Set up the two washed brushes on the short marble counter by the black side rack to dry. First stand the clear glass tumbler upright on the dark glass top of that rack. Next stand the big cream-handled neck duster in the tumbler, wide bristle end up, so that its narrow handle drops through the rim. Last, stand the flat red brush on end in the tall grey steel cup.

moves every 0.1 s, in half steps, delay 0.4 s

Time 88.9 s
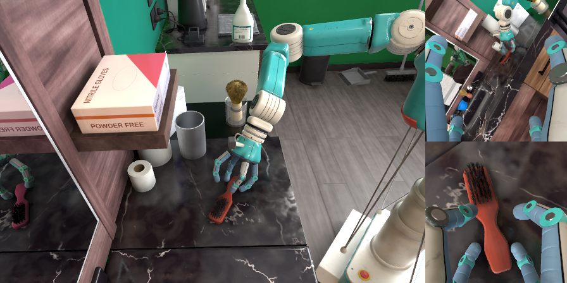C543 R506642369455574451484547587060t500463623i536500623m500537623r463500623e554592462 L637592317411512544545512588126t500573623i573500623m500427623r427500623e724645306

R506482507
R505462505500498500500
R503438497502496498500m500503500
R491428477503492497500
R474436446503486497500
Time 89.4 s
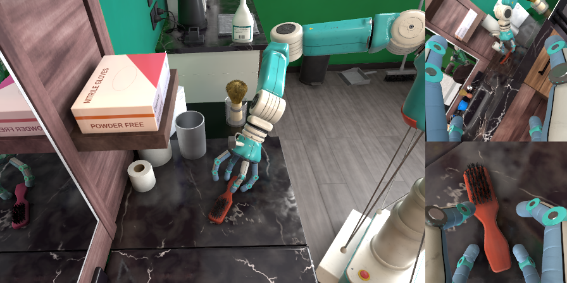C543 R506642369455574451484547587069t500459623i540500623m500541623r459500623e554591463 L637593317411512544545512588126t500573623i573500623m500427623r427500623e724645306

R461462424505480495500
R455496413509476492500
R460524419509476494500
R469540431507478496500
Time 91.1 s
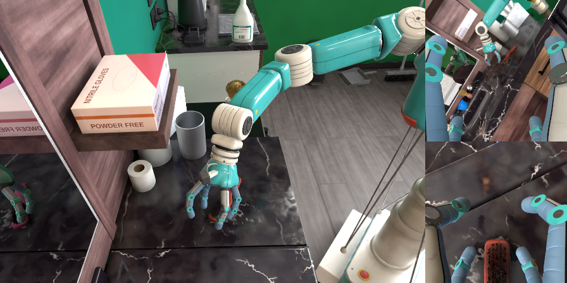C543 R494636342475582449463541583078t500455623i545500623m500546623r455500623e552592426 L637593317411512544545512588126t500573623i573500623m500427623r427500623e724645306

R501506504
R501508504
R500508502t500501500i499500500m500499500r501500500
R502508502t500505500i493500500m500493500r507500500
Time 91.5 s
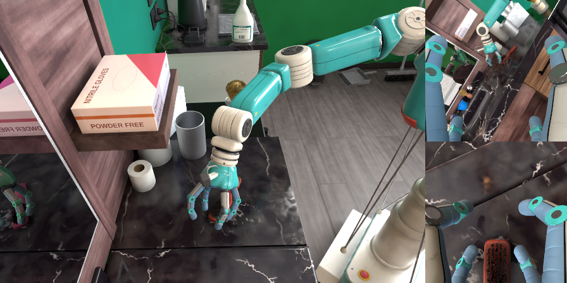C543 R494638342475582449463541583070t500458623i541500623m500541623r459500623e552593426 L637593317411512544545512588126t500573623i573500623m500427623r427500623e724645306

R502508502t500502500i498500500m500499500r502500500
R500508502t500504500i494500500m500494500r506500500
R500508502t500499500i502500500m500502500r498500500
R502508500
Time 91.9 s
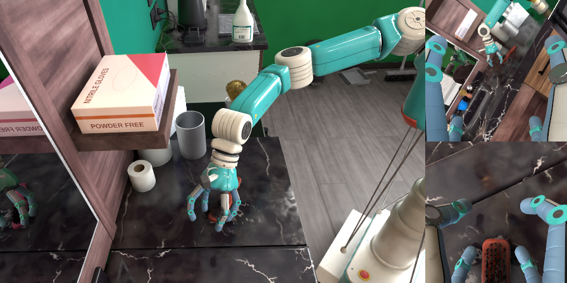C543 R494640342475582449463541583073t500457623i544500623m500543623r457500623e552594426 L637593317411512544545512588126t500573623i573500623m500427623r427500623e724645306

R502508500
R500496502
hold
hold
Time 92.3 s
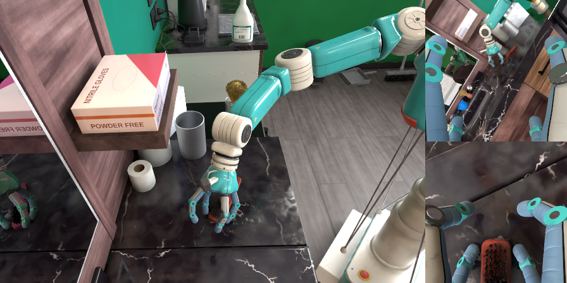C543 R494642343475582449463541583065t500460623i539500623m500539623r461500623e552595426 L637593317411512544545512588126t500573623i573500623m500427623r427500623e724645306

hold
R502498500
hold
Rt500501500i499500500m500499500r501500500
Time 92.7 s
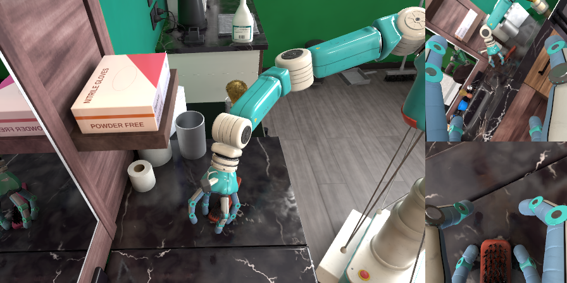C543 R493643343475582449463541583069t500459623i542500623m500541623r459500623e552595426 L637593317411512544545512588126t500573623i573500623m500427623r427500623e724645306

R502498502t500502500i497500500m500497500r503500500
R505500503t500506499i491500499m500491499r509500499
R503500505t500510498i485500497m500485497r515500497
R503500505t500513498i482500496m500482496r518500496
Rt500511498i486500497m500485496r515500496
Rt500497502i506500502m500502501r498500501
Rt500495503i509500504m500501502r499500502
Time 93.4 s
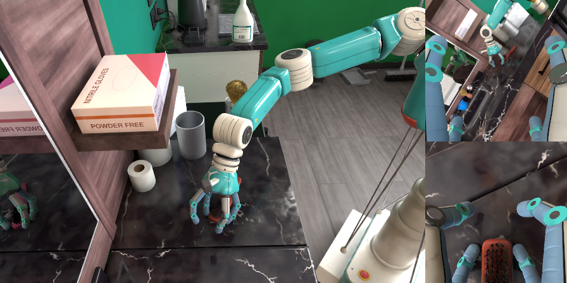C543 R494643343475582449462541583061t500462622i537500622m500536623r464500622e552595427 L637593317411512544545512588126t500573623i573500623m500427623r427500623e724645306

Rt500494502
hold
R501490504i501500500
R501480506500502500500
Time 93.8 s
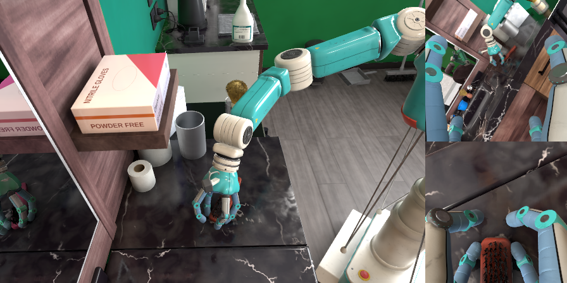C543 R494644343475582449463541583050t500470622i527500621m500534622r466500622e552595428 L637592317411512544545512588126t500573623i573500623m500427623r427500623e724645306

R500458508m500498500r502500500
R501438512500504500500m500498499
R504426520500506500500m500497499r503500499
R508426529502508500500
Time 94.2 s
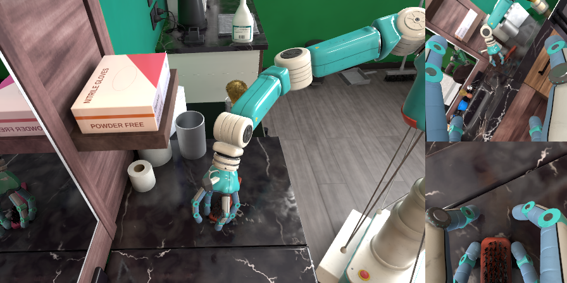C543 R494642344475582449463541583055t500467623i533500623m500535624r465500624e552595428 L637593317411512544545512588126t500573623i573500623m500427623r427500623e724645306

R510430539504510499500r503500499
R513434544503510497500r503500499
R519440549503508497500m500497499
R523448552503508497500t500501500i498500500
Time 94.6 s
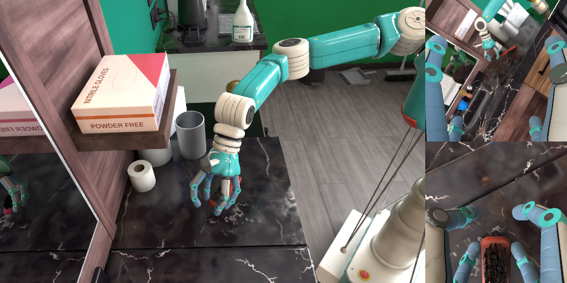C543 R495630347473582450466540585055t500467623i533500623m500534624r465500624e551590432 L637593317411512544545512588126t500573623i573500623m500427623r427500623e724645306

R525448550502508498500t500502500i497500500m500495499r504500499
R523442542502506498500t500506499i491500498m500490498r510500498
R518450529502504500500t500510497i486500495m500484495r516500495
R512462518t500510497i485500495m500482494r519500494
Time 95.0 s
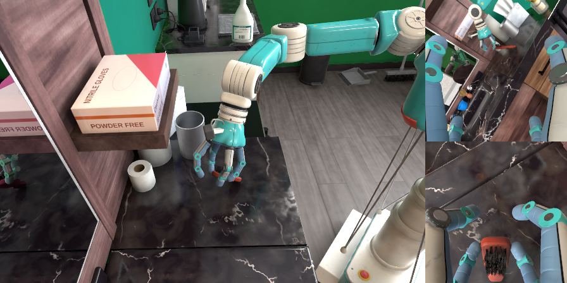C543 R498617357470584454472538588055t500467623i533500623m500534623r466500623e549582442 L637593317411512544545512588126t500573623i573500623m500427623r427500623e724645306

R506480509500502500500i490500496r518500494
Rt500493502i509500503m500498500r502500500
Rt500493503m500497500r503500500
Ri511500504m500496500r504500500
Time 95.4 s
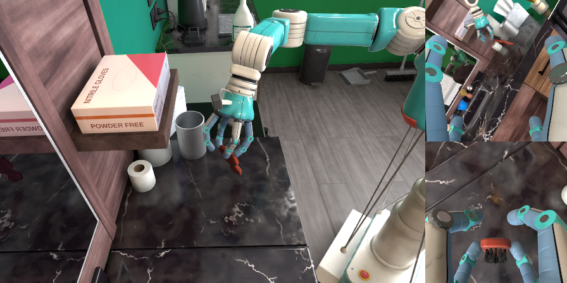C543 R502607365469585457477537590045t500474621i523500620m500533623r467500623e550576451 L637592317411512544545512588126t500573623i573500623m500427623r427500623e724645306

Rm500494500r506500500
Ri502500501r507500500
Rm500493499r508500499
Rm500492499
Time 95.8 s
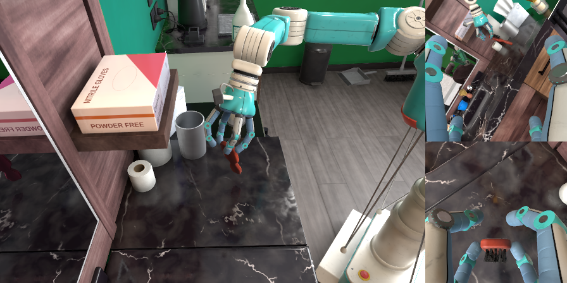C543 R503605365469585457477537590049t500471623i526500622m500534623r466500623e550575452 L637593317411512544545512588126t500573623i573500623m500427623r427500623e724645306

Rm500491498r509500498
hold
Rm500490498r510500497
R501496504m500489497
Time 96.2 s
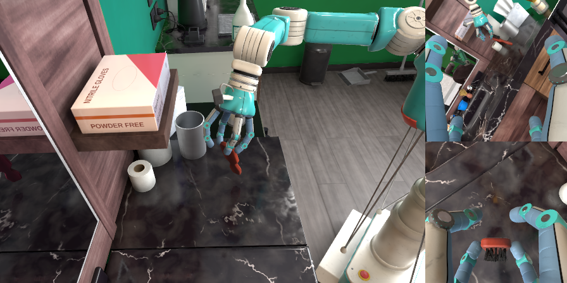C543 R503605365469585457477537590050t500471623i529500623m500534624r467500624e550575452 L637592317411512544545512588126t500573623i573500623m500427623r427500623e724645306

R502490510498500500500r511500497
R502482520497500503500m500488497r511500497
R504468540493502506500
R506454556490504508500m500487496r512500496
